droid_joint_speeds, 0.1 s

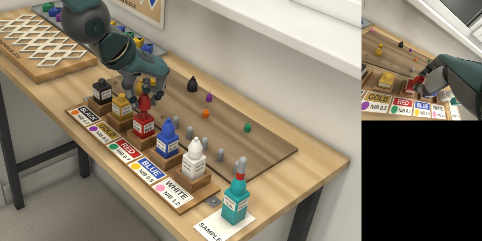R joints -1 46 119 -24 13, 575 29 110, 3 13 -99, 99 -16 1, 11, tips 16 28 124, 16 64 125, 7 45 62. Torso joints 757. Camera 208 -632 606, 46 67 -58, 84 -53 6

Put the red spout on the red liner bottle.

[0.01, 0.09, -0.02, -0.03, 0.13, 1.00, 0.000, 0.000, 0.000, 0.000, 0.000, 0.000, 0.000, 0.000, 0.000, 0.001]
